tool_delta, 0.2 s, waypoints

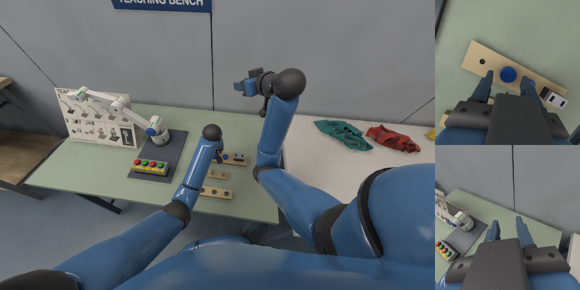R 90 319 526, -39 47 79, 88 -6 47, 36. L -22 664 457, -1 96 27, 99 -3 15, 59. Base. Camera 1507, 0 80 60, 100 0 0

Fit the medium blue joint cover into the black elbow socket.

R500499500 L498503502503499505500 B500500500
